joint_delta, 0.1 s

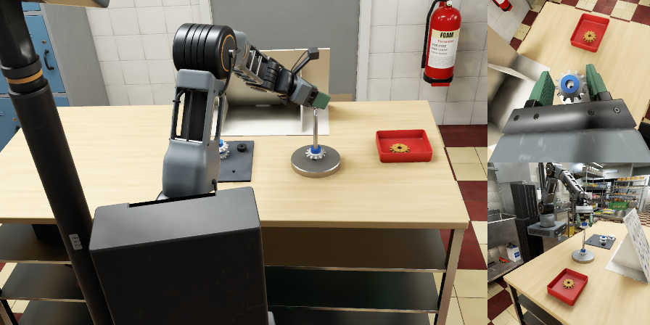R joints 27 23 106 -84 34 -69, 504 -346 1054, 28 -77 -57, -94 -34 0, 55. Torso joints 509. Base. Camera -736 -67 1747, 82 -5 -57, -11 -99 -8

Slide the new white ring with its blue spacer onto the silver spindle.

R497517508465500544491 B500500500
